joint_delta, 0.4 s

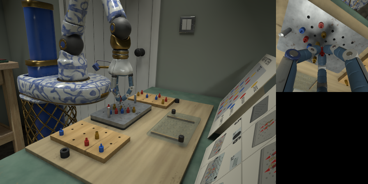R joints -2 17 -17 129 8 35 -110, 396 -78 85, 0 0 -100, 1 100 0, 7, tips 0 -11 146, 10 5 146, -10 6 146. Torso joints 508. Base. Camera 764 -625 301, -45 85 -28, 88 48 3

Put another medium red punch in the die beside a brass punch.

R501519513518514467498493t500510496i488493493m512493493 B500500500
